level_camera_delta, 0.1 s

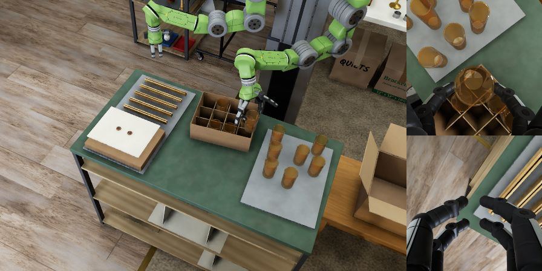R -195 1335 1544, 0 100 0, 20 0 -98, 15, tips 19 -15 146, 18 15 147, -18 15 146, -18 -15 147. L 260 1260 1076, 23 89 -39, -87 1 -50, 126, tips 18 98 131, 18 -104 128, -18 -33 148, -18 34 149. Base. Camera 1482, 3 79 61, 100 -3 0

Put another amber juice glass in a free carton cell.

R500500500500500500499t500500500i500500500m500501500r500500500 L481503502500502501500t500500500m500515497r500484497 B500500500
